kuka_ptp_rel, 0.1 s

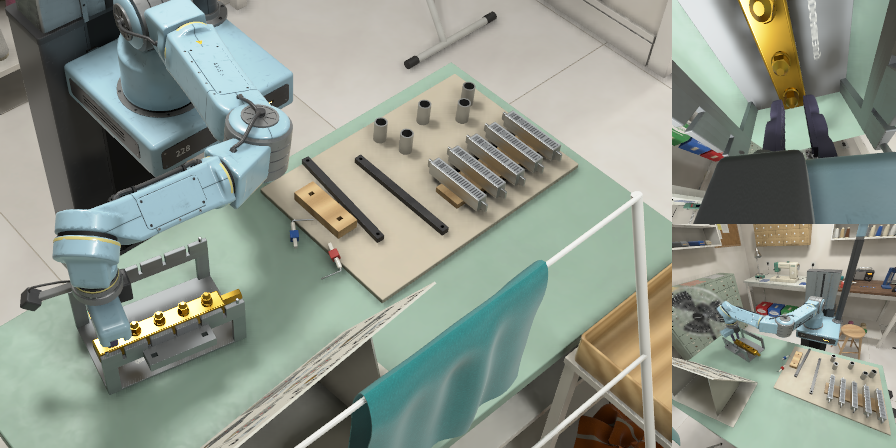R joints 7 85 -100 81 43 126 154, 505 -403 57, 0 0 -100, 96 -28 0, 20. Torso joints 517. Camera 1408 -803 1369, -48 45 -75, 66 75 3

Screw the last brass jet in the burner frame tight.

PTP_REL {A1 -0.02, A2 -2.14, A3 0.11, A4 -0.61, A5 -2.27, A6 0.42, A7 -0.50}
